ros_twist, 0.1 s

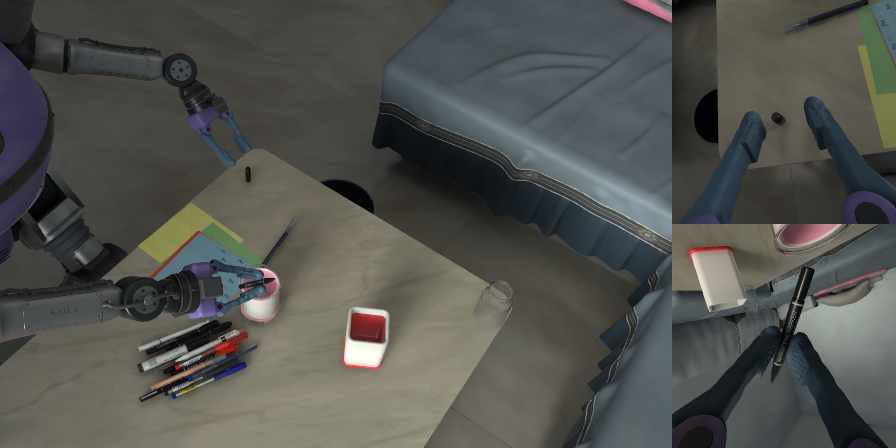R 524 208 183, 43 82 -37, -65 57 50, 9. L 239 486 88, 70 1 -72, 6 -100 4, 39. Camera 945 -284 1194, -30 53 -79, 81 58 8

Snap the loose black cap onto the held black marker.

right_twist: {linear: {x: 0.054, y: -0.025, z: 0.010}, angular: {x: -0.11, y: -0.47, z: 0.21}}
right_gripper: {position: 0.000}
left_twist: {linear: {x: -0.026, y: 0.034, z: -0.020}, angular: {x: 0.10, y: -0.04, z: 0.10}}
left_gripper: {position: 0.039}
